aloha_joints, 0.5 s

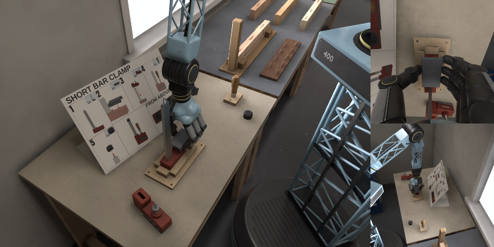R joints 37 57 15 120 -69 14 -89, 531 -207 97, -1 0 -100, -64 77 1, 44, tips 0 -36 176, 30 32 178, 0 32 178, -30 32 178. Torso joints 741. Camera 733 445 837, -22 -67 -71, -95 31 0
[0.647, 0.990, 0.263, 2.091, -1.213, 0.242, -1.558, 0.29, 0.000, -0.036, 0.176, 0.030, 0.032, 0.178, 0.000, 0.032, 0.178, -0.030, 0.032, 0.178, 0.741]

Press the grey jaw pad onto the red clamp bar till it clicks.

[0.638, 0.998, 0.260, 2.083, -1.213, 0.239, -1.553, 0.19, 0.000, -0.023, 0.173, 0.030, 0.025, 0.176, 0.000, 0.025, 0.176, -0.030, 0.025, 0.176, 0.740]
